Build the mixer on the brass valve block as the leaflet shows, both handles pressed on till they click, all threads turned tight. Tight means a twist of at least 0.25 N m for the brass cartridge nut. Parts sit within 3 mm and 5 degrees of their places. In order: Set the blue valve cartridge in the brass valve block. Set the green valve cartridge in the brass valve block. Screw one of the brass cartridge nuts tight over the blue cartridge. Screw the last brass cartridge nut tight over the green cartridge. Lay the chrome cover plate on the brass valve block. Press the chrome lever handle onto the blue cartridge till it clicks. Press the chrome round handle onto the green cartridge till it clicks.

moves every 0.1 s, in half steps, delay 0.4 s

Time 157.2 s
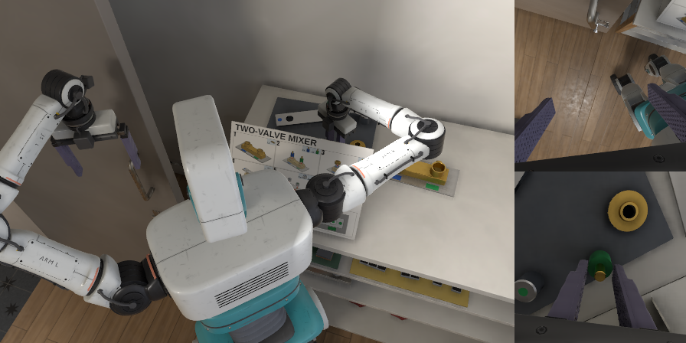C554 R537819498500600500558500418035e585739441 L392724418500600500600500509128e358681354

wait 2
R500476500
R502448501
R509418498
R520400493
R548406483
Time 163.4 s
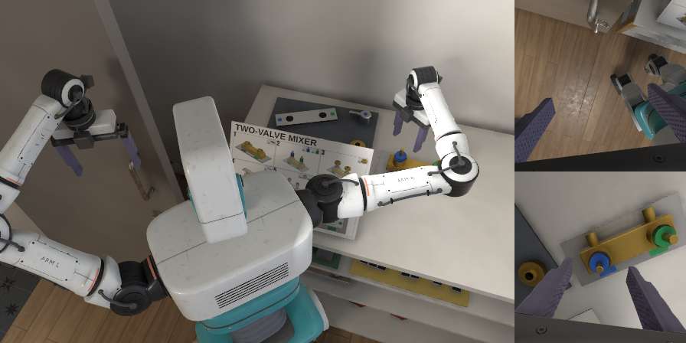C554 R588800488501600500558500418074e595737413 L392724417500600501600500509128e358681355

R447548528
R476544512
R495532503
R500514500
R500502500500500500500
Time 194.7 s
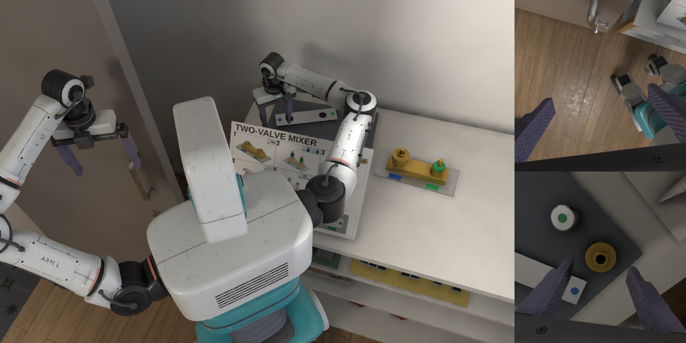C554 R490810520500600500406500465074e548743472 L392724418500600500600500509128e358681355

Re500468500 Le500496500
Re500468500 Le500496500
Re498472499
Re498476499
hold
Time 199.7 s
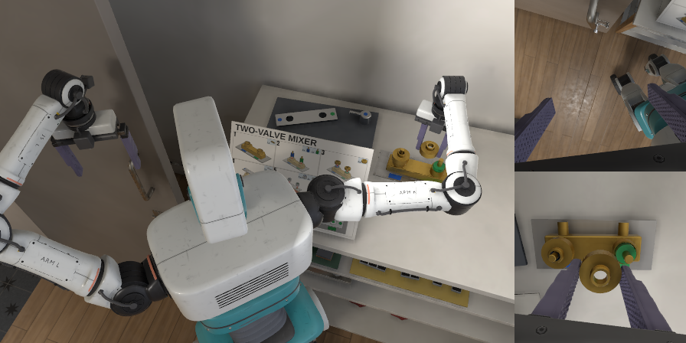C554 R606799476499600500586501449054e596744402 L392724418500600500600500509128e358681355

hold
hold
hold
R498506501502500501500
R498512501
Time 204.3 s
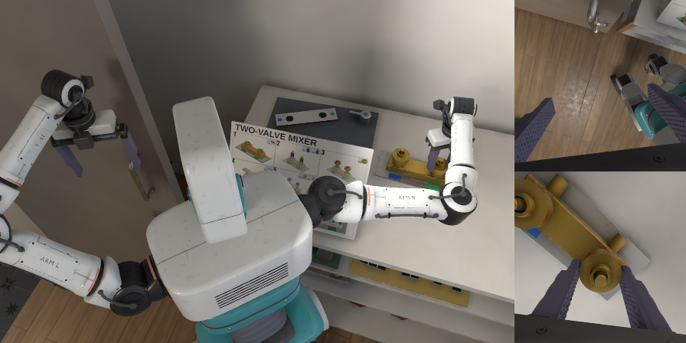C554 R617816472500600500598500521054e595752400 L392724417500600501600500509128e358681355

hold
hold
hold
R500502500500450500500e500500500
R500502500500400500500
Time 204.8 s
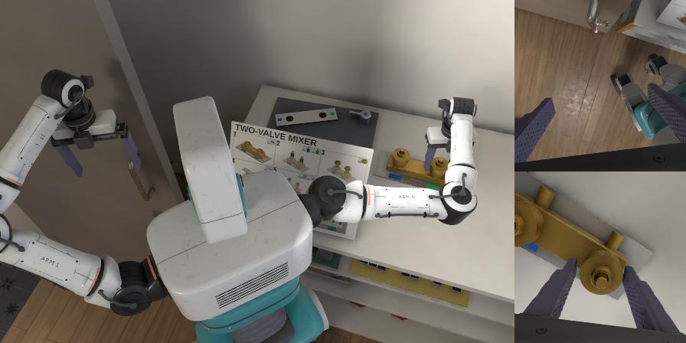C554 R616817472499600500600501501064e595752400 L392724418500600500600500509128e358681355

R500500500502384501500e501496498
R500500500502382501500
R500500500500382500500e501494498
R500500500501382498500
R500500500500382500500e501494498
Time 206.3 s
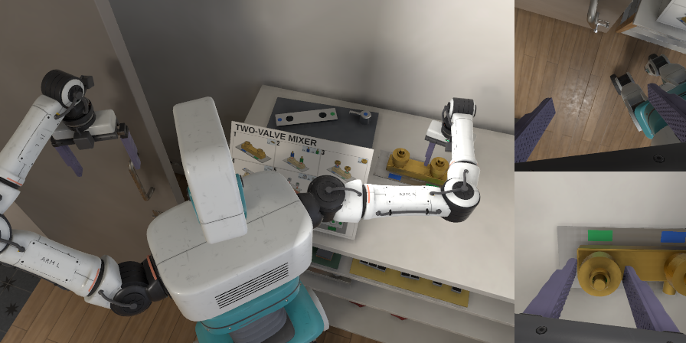C554 R617817472500600500408500540064e596748400 L392724418500600500600500509128e358682355

R500500500500382500500
R500502500500382500500e501498504
R500502500500382500500
R500500500500382500500e500498500
R500500500500382500500
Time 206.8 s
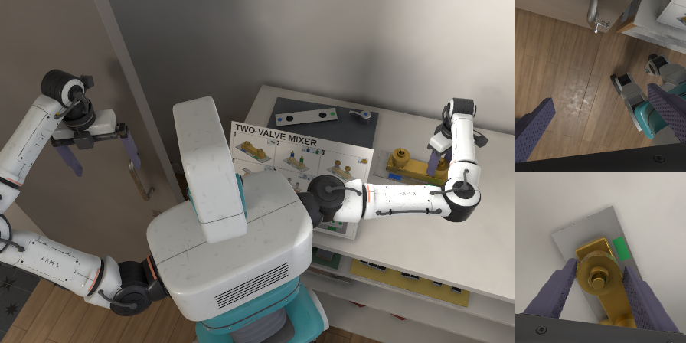C554 R616817472500600500418500443064e596747400 L392724417500600500600500509128e358681355

R500500500500380500500e500498500
R500500500500380500500
R500500500500382500500e500500500
R499500502500390500460
R499500502500432500460
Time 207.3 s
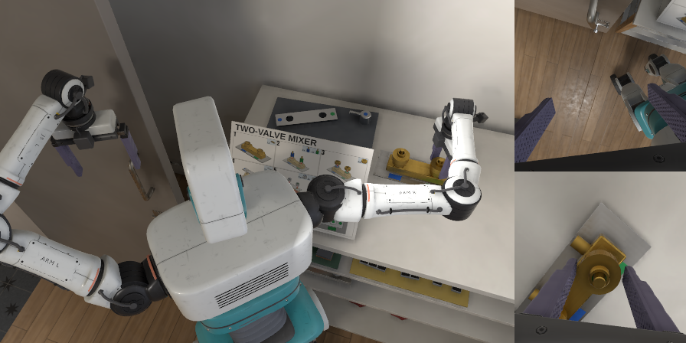C554 R616817472500600500526500403064e596746400 L392724417500600500600500509128e358681355

R500500500500476500460
hold
hold
R500500500500500500460
R500500500500500500490
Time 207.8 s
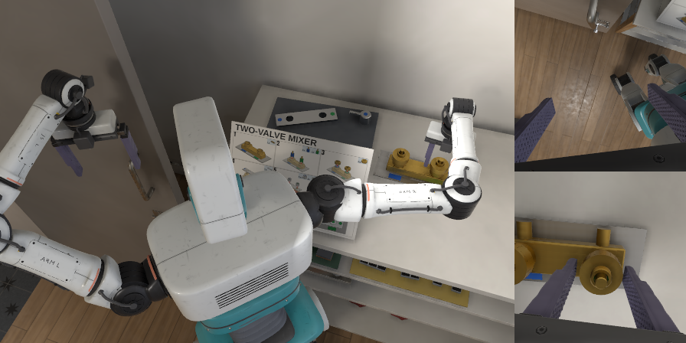C554 R616817472500600500590500456064e596745400 L392724418500600500600500509128e358681355

R500500500500500500490
R500500500500508500490
R500500500500550500500e499510502
R500500500500596500500
R500500500500616500500
R500500500500618500500e500502500
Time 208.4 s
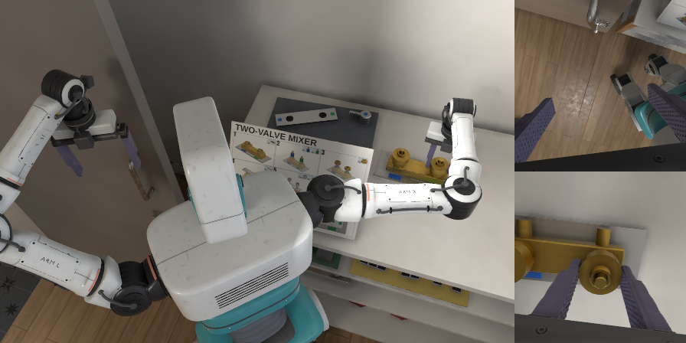C554 R617817472500600500590500457054e596745400 L392724418500600500600500509128e358681355

R500500500500618500500
R501500498500618500500e500506500
R501500498500620500500
R501500498500620500500e500506500
R501500498500618500500
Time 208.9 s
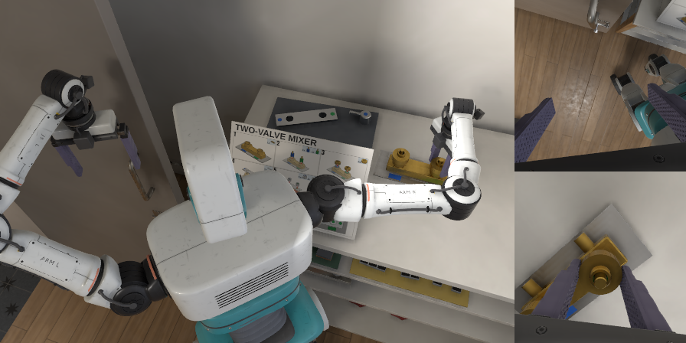C554 R616817473500600500521500402054e596745400 L392724418500600500600500509128e358681354

R501500496500618500500e499508496
R501500496500620500500
R499500496500620500500e499508496
R499500496500618500500
R499500496499618502500e499504496
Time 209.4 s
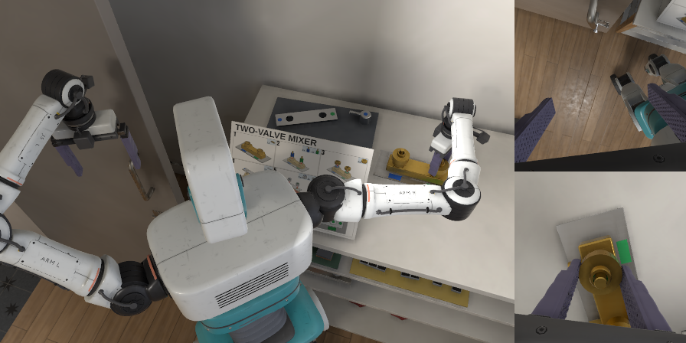C554 R616817473500600500428500431054e596746400 L392724418500600500600500509128e358681355

R497500495499620502500e499506496
R497500495499620502500e499506496
R497500495499618502500e499510498
R497500495499618502500
R497500497499618502500e499508498
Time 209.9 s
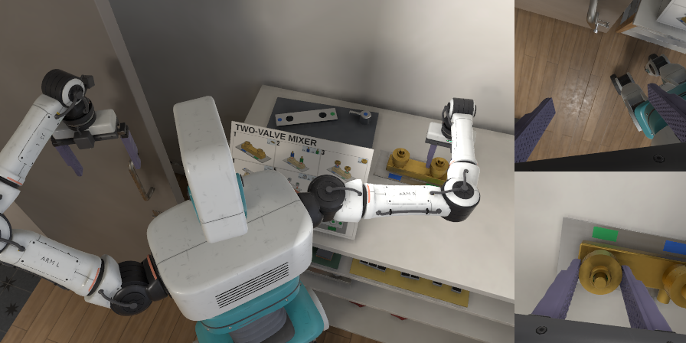C554 R617818473500600500406500535054e596748400 L392724418500600500600500509128e358681355

R495500497499618502500
R495500497499620502500e499510498
R496500499499620502500
R496500499499618502500e498510499
R496500499499618502500
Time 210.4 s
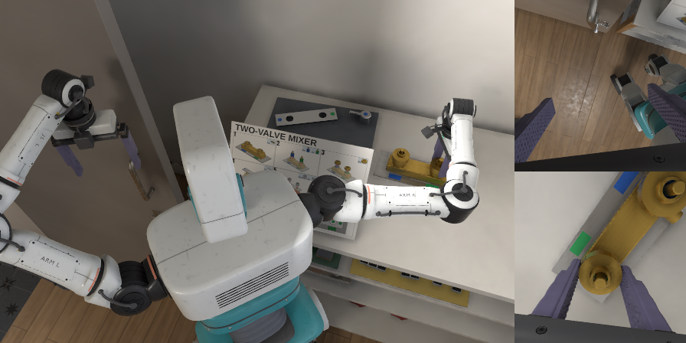C554 R617818473500600500502500600054e596749400 L392724418500600500600500509128e358681355

R496500499499618502500e498510499
R496500501500610500510
R498500501500570500500
hold
hold
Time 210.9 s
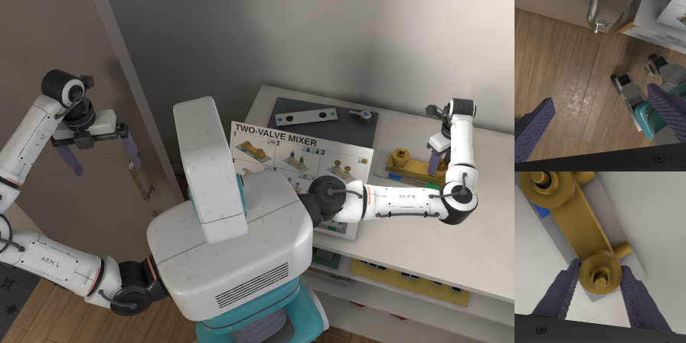C554 R617818472500600500591500541054e596751400 L392724418500600500600500509128e358681355

R500500500500500500500
hold
hold
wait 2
R501500498
hold
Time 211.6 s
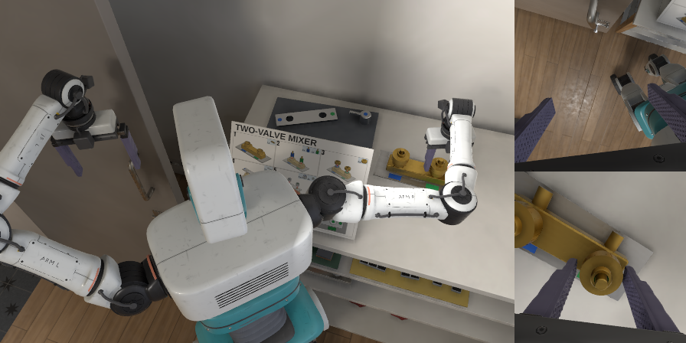C554 R616818472500600500600500500064e595752400 L392724418500600500600500509128e358681355

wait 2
R500500500502450501500e501500498
R500500500502400501500
R500500500500384500500e501494502
R500500500500382500500
R500500500500380500500e501494498
R500500500500380500500
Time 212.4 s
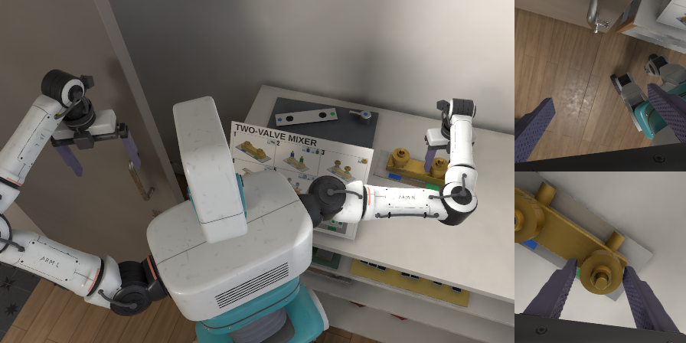C554 R617818472500600500599500515064e595752400 L392724418500600500600500509128e358681355

R500500500500382500500e500498500
R500500500500382500500
R500500500502382501500e501496498
R500500500502382501500
R500500500500382500500e500498500
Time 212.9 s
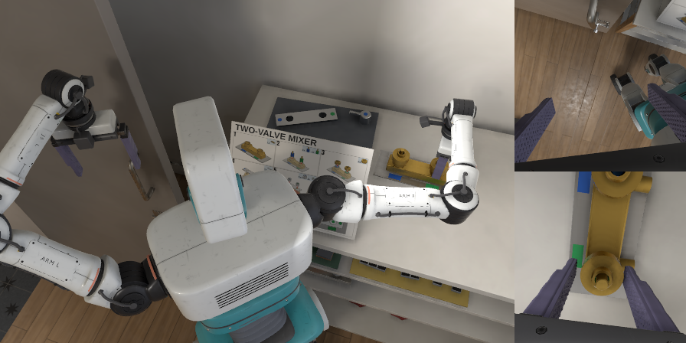C554 R617818472499600500530500596064e596749400 L392724417500600500600500509128e358681355

R502500501501380498500
R502500501502380501500e501496498
R500500500500382500500
R500500500500382500500e500498500
R498500499500382500500
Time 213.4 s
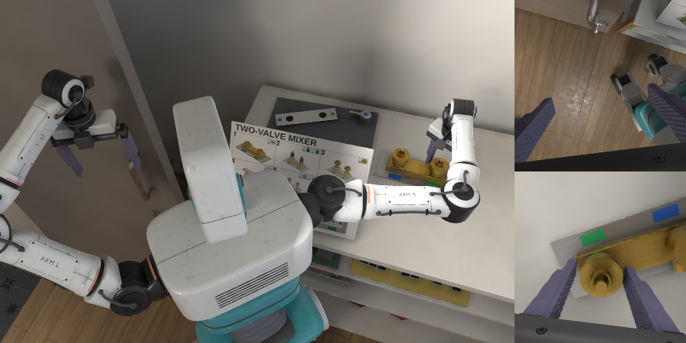C554 R617818472499600500427500568064e596748400 L392724417500600500600500509128e358681355

R500500500500382500500e500498500
R500500500500380500500
R500502500500382500500e500498500
R500500500500382500500
R500500500500382500500e500500500
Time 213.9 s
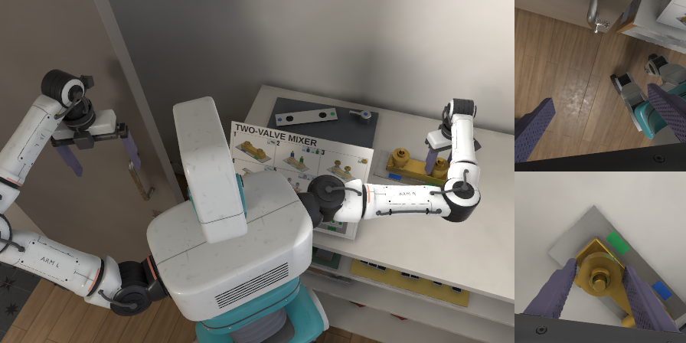C554 R617818472500600500403500474064e596747400 L392724418500600500600500509128e358681355

R500500500500382500500
R500500500500380500500e500498500
R500500500500380500500
R500500500500382500500e500498500
R500500500500390500460
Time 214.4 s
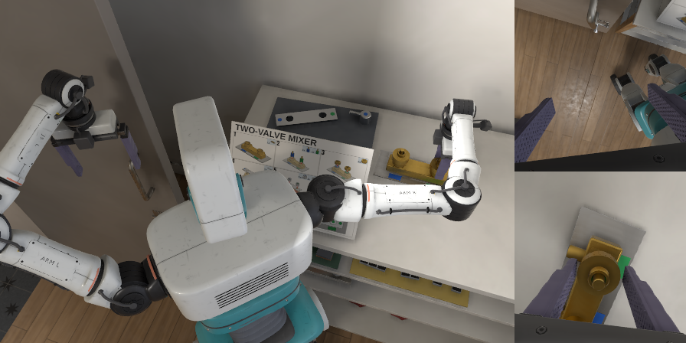C554 R617818472500600500493500400064e596746400 L392724418500600500600500509128e358681355

R500500500500432500460
R500500500500476500460
hold
R502500501500500500490
R502500501500500500490
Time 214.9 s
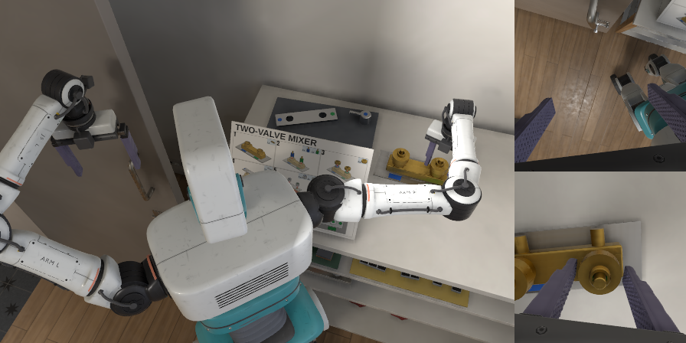C554 R617818472500600500586500448064e596745400 L392724418500600500600500509128e358681355

R500500500500508500490
R500500500500550500500e500506500
R500500500500596500500
R502500501500616500500e499508502
R502500499498618499500
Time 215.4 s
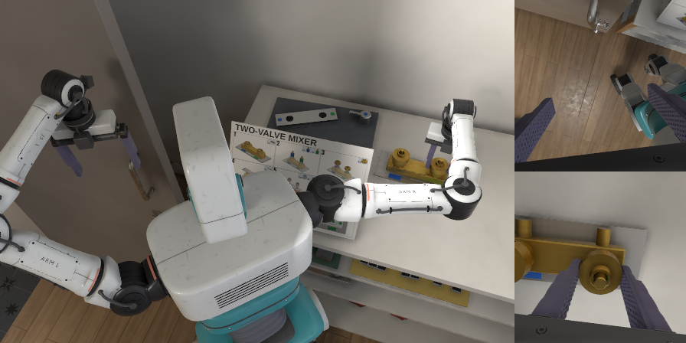C554 R617818472500600500590500457053e596745400 L391724417500600500600500509128e358681355

R502500499500618500500e500504500
R502500499500620500500
R503500497498620499500e499506502
R503500497499618502500
R503500497499618502500e500504500
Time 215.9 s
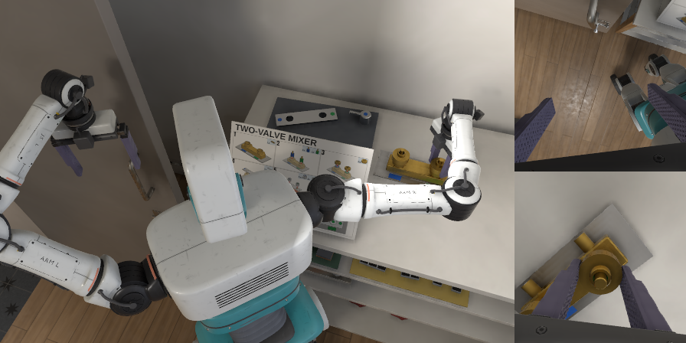C554 R616818473500600500521500402053e596746400 L392724418500600500600500509128e358681354

R503500495498620499500
R502500494498620499500e500504500
R502500494498620501500
R500500494498620501500e499506502
R500500494498618501500
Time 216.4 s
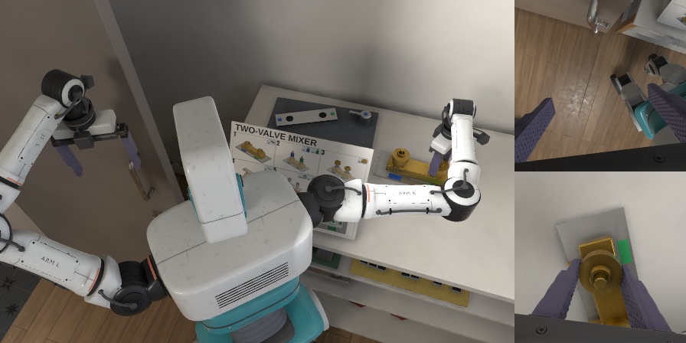C554 R616818473500600501428500430053e596747400 L392724418500600500600500509128e358681355

R500500494498618501500e498510499
R498500493499620502500
R498500493499620502500e499506496
R498500493499618504500
R495500495499618504500e499508498
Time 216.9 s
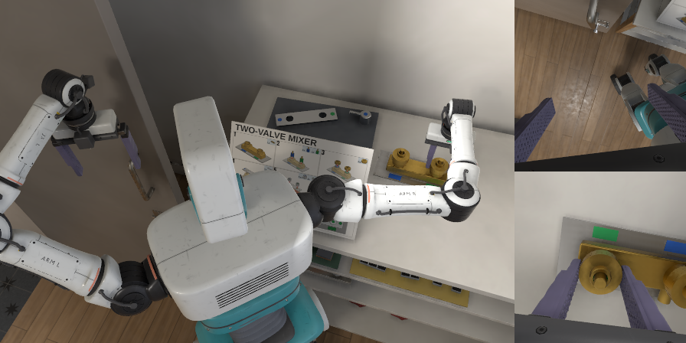C554 R617818473501600501411500545053e596747400 L392724418500600500600500509128e358681355

R495500495499618502500
R495500497499620502500e499508498
R497500497501620502500
R497500497501618502500e499512498
R496500499500618500500
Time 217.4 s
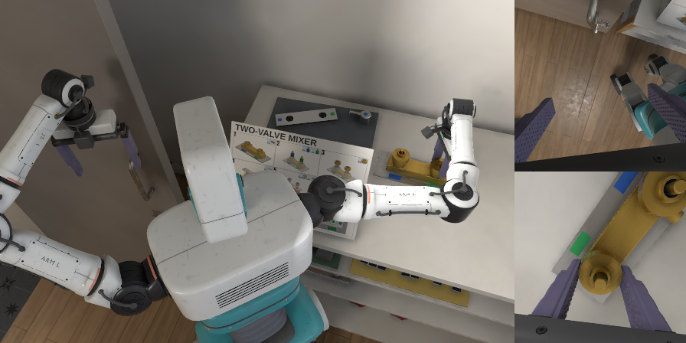C554 R617818473500600500502500600053e596749400 L392724418500600500600500509128e358681355

R496500499500618500500e499508498
R498500499500610500511
R498500499500570500500e499508498
hold
hold
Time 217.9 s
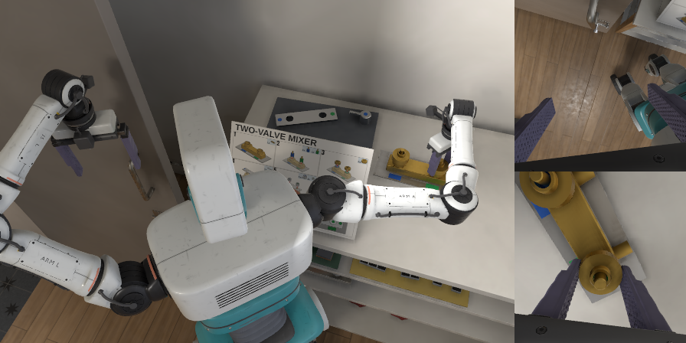C554 R617818472500600500586500551053e596751400 L392724418500600500600500509128e358681355

hold
R500500500500500500500
hold
hold
R500500500500450500500
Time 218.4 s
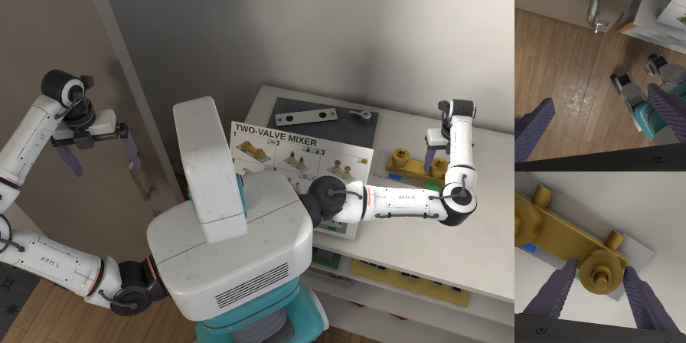C554 R617818472500600500600500500064e595752400 L392724417500600500600500509128e358681355

R502500501500400500500e501492502
R500500500500384500500
R500500500500384500500e501496498
R500500500502382501500
R499500502502382501500e501496498
R500500500500382500500
R500500500500382500500e500496500
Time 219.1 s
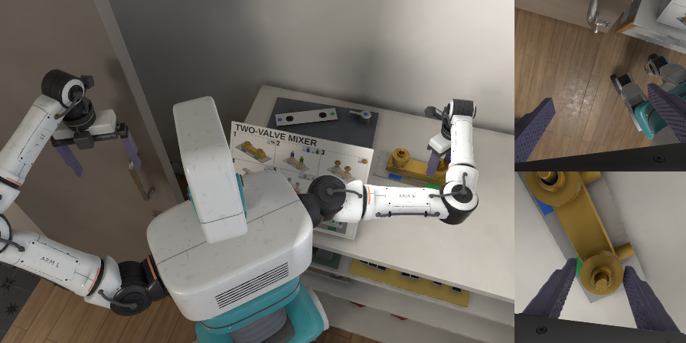C554 R617818472500600500577500564064e596751400 L392724418500600500600500509128e358681355

R500500500500382500500
R500500500500390500460e500498500
R500500500500432500460
R500500500502476501460
hold
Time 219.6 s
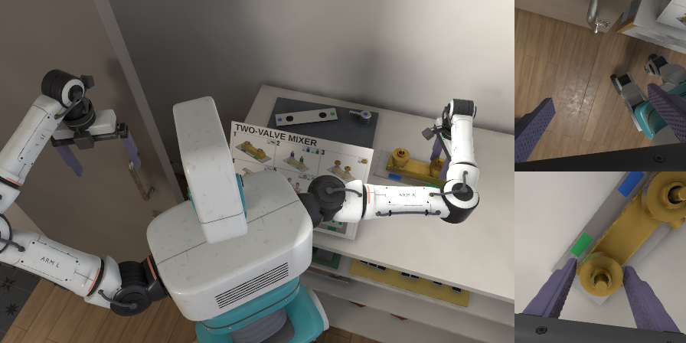C554 R617818472499600500476500597064e596749400 L392724418500600500600500509128e358681355

R502500499500502500460
R502500499500502500490
R502500499500506500490
R502500499500538500490
R502500499500574500500e500504500
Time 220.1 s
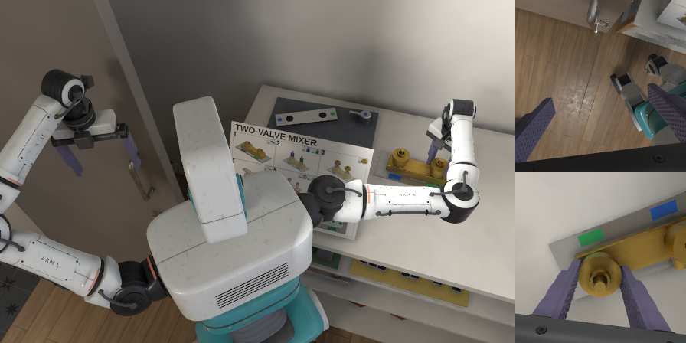C554 R616818472499600500438499579053e596749400 L392724418500600500600500509128e358681355

R502500499498590499500
R502500499498592499500e498508499
R502500499498592499500
R503500497498592499500
R503500497498592499500e499504502
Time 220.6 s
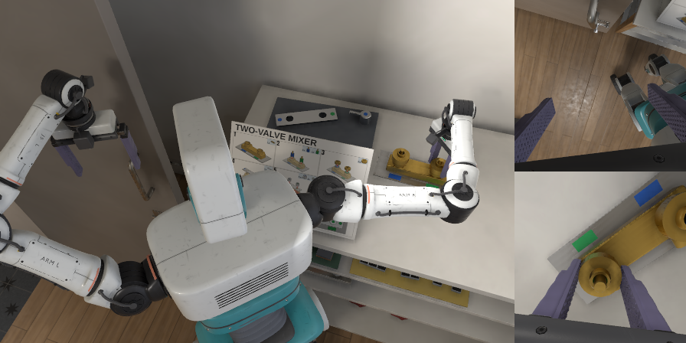C554 R616818473499600500470499596053e596749400 L391724418500600500600500509128e358681355

R501500496498590499500
R501500496498574501500
R501500496498556501500e498508499
R502500494498544501500
R502500494498538501500
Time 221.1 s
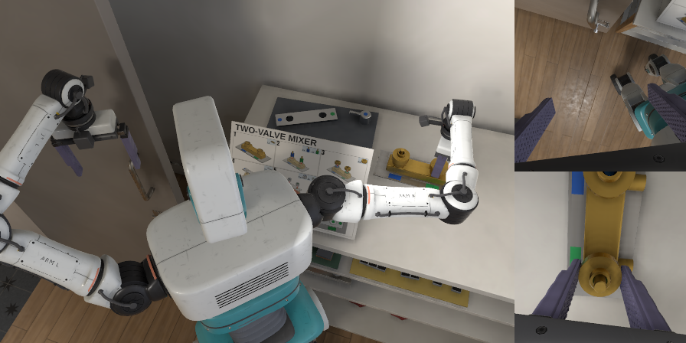C554 R616818473500600501552499585053e596750400 L392724418500600500600500509128e358681355

R502500494498532501500
R501500496499526502500
R501500498500518500500
hold
hold
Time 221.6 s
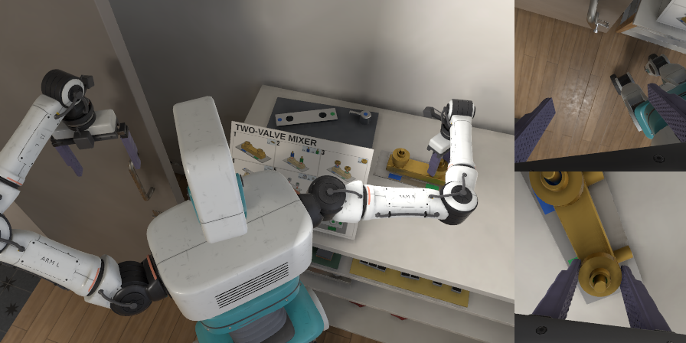C554 R617818473500600500582500558053e596751400 L392724418500600500600500509128e358681355

R501500498500508500521
hold
hold
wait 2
R499498502500504500500
R499494502
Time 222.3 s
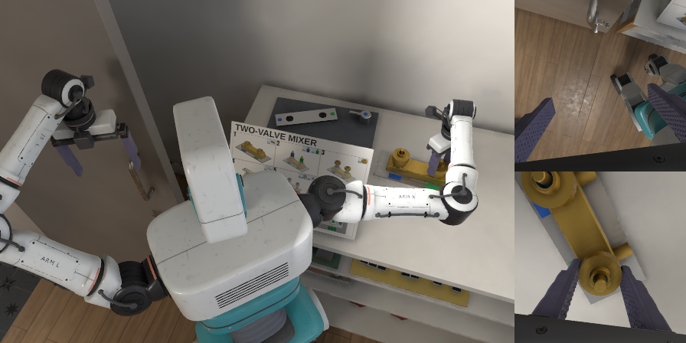C554 R617818472500600500585500552053e596751400 L392724418500600500600500509128e358681355

R499476502
R495454503
R485436511500496500500e501490511
R470430521500490500500e501492521
R442446541500482500500e500490539
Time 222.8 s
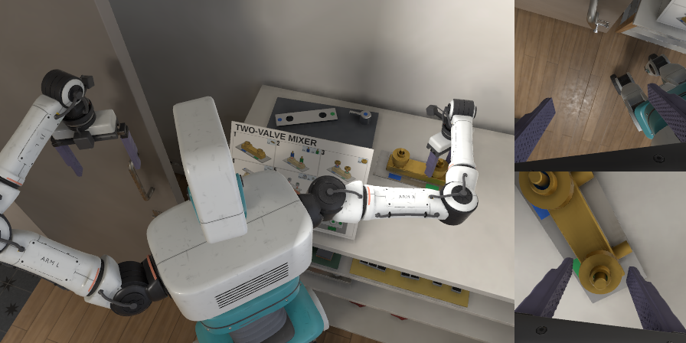C554 R617818472500600500587500549074e596751400 L392724418500600500600500509128e358681355

R417468559498474499500e498488549
R404488568498468499500e495486559
R399502571499466502500
R398508573501464502500
R398512573502462501500
